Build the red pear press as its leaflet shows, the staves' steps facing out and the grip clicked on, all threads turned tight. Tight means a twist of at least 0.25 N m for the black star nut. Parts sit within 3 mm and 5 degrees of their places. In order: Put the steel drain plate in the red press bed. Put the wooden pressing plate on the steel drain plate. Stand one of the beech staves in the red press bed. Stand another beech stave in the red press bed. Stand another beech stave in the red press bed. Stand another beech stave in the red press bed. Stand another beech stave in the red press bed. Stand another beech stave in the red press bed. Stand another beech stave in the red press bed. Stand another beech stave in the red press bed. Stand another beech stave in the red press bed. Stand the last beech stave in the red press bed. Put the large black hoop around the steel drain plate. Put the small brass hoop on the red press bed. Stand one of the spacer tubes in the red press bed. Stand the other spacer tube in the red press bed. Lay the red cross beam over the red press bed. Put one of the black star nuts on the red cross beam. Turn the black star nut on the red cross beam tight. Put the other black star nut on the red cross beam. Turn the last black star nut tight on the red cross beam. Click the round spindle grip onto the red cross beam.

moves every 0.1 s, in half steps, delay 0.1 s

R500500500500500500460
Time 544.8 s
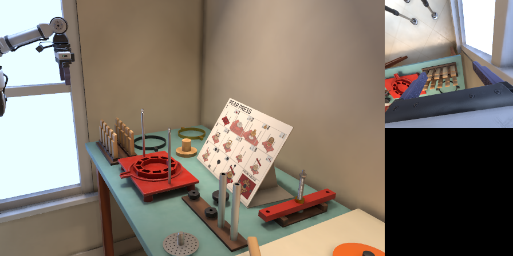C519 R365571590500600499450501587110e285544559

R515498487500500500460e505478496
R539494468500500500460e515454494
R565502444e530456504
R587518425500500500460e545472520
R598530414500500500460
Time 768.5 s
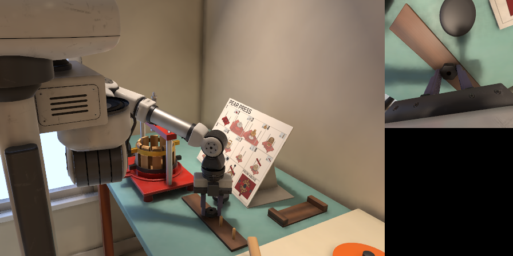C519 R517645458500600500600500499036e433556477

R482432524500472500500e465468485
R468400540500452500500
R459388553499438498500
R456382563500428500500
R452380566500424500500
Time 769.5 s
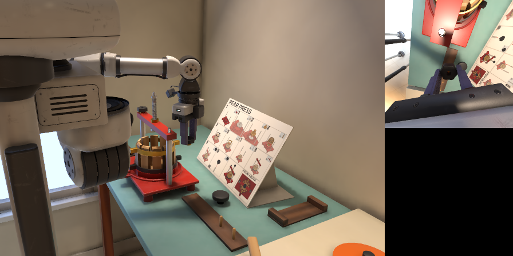C519 R497593486501600500547499588036e410536462

R457448560500430500500
R474480539500456500500
R488500518
R497508505
hold
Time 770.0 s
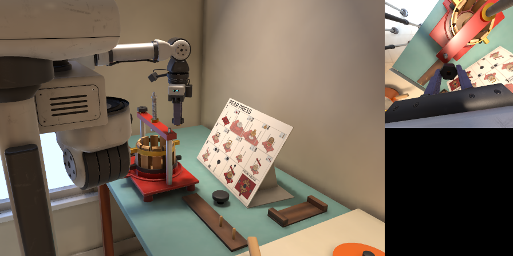C519 R490584496500600500508500600036e407532458

hold
hold
R500500500500498500500
hold
hold
R492500500
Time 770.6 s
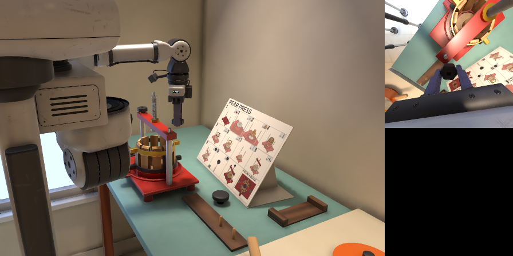C519 R490584496500600500507500600036e407532458

R483502499
R479502498
R481502499
R481502499501500502500
R481502499
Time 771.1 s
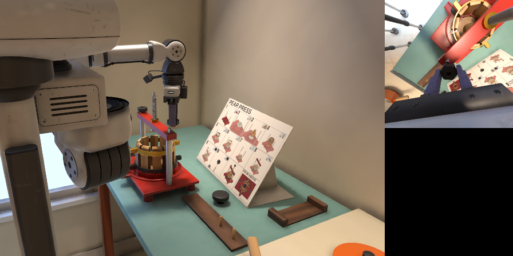C519 R485585496500600500507500600036e404532456

R485500500
R492502500
R496510499
R500516500
R500520500
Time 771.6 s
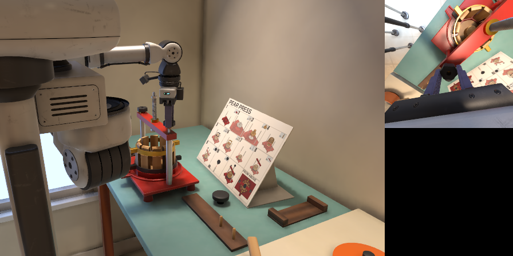C519 R483586496500600501507500600036e402533455

R500522500
hold
R501506498
hold
hold
R501506498500548500500
